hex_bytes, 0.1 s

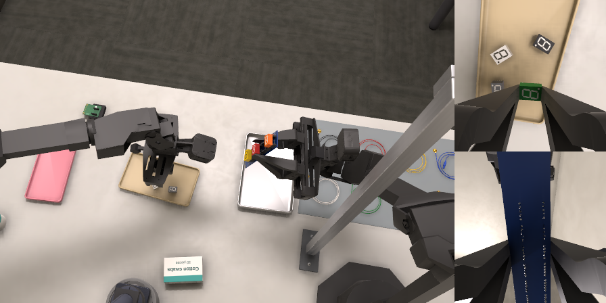R 59 690 304, -91 -41 3, -5 2 -100, 26. L -131 879 346, 2 100 0, 14 0 99, 18. Camera 938, 0 92 40, 100 0 0

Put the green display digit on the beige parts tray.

800800800800800800C177FF8018137FF80A802E12
